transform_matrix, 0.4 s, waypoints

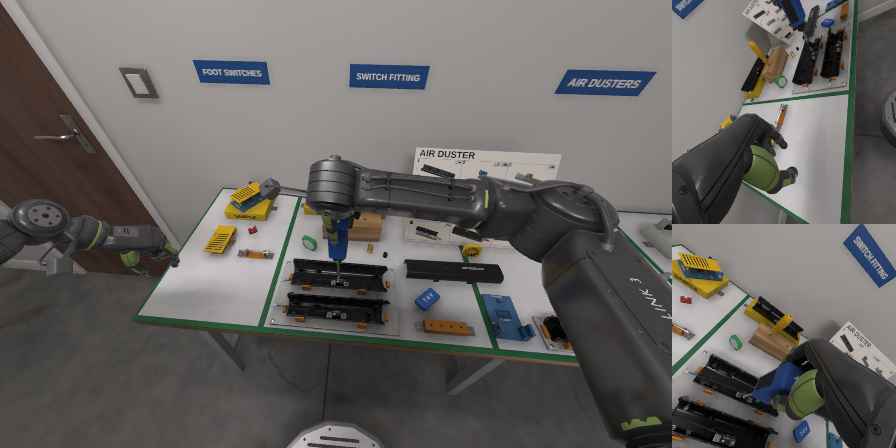R 486 37 237, 1 -2 -100, 100 -9 1, 36, tips 13 20 124, 20 70 126, 3 71 126, -13 68 121, -28 88 110. L 421 442 145, 0 1 -100, -63 77 1, 18, tips 15 -24 124, 15 -70 125, 6 -43 74, -10 -40 66, -22 -39 60. Base. Camera 105 10 636, 71 5 -70, 7 -100 0
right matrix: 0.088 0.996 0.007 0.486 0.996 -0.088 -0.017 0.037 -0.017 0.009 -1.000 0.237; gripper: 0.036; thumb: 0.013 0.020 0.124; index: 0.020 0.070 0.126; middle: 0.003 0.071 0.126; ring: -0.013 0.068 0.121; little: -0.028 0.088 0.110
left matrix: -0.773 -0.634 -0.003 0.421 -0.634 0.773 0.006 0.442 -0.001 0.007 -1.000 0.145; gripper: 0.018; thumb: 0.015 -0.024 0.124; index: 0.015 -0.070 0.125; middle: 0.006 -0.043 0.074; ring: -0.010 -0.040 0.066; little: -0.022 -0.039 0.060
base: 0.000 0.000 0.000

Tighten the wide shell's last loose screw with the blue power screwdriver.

right matrix: 0.272 0.962 0.002 0.487 0.962 -0.271 -0.026 0.049 -0.025 0.009 -1.000 0.231; gripper: 0.021; thumb: 0.016 0.064 0.106; index: 0.020 0.047 0.118; middle: 0.004 0.059 0.122; ring: -0.012 0.059 0.119; little: -0.028 0.089 0.110
left matrix: -0.773 -0.634 -0.003 0.420 -0.634 0.773 0.007 0.442 -0.002 0.007 -1.000 0.146; thumb: 0.015 -0.023 0.124
